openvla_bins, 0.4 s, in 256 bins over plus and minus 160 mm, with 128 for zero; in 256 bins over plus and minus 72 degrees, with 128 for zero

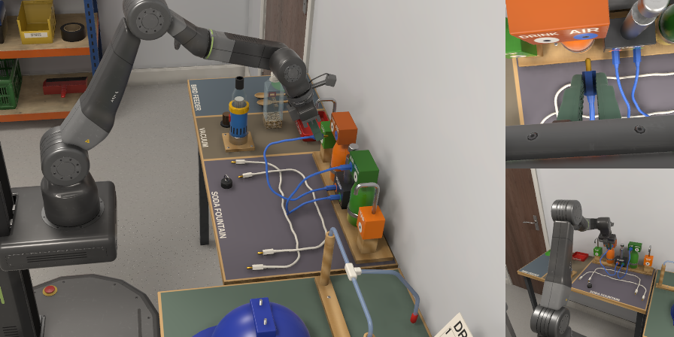R 173 -93 1838, 38 70 61, 16 60 -79, 13. Base. Camera 1209, 3 -80 -60

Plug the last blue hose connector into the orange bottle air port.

135 128 129 128 128 127 1 128 128 128
